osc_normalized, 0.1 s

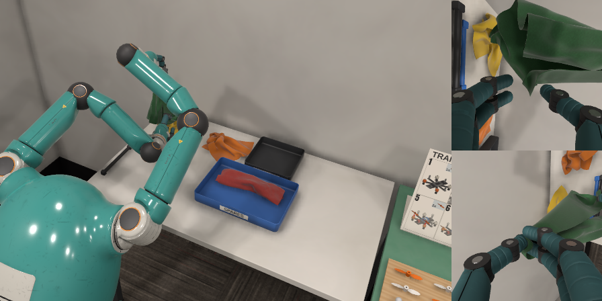R 625 2 384, 79 -1 -62, -62 2 -79, 0, tips 0 -6 146, 12 3 147, -12 4 148. L 599 -34 181, 95 26 -20, 19 6 98, 33, tips 0 25 146, 12 -25 147, -12 -25 147. Base. Camera -546 -745 1163, 71 29 -64, 42 -91 5

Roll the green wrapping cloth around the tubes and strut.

[0.000, 0.000, 0.000, 0.000, 0.000, 0.000, 1.00, 0.000, 0.000, 0.000, 0.000, 0.000, 0.000, 0.000, 0.000, 0.000, 0.029, 0.009, -0.008, 0.000, 0.000, 0.000, 0.47, 0.000, 0.000, 0.000, 0.000, 0.000, 0.000, 0.000, 0.000, 0.000, 0.000, 0.000, 0.000]
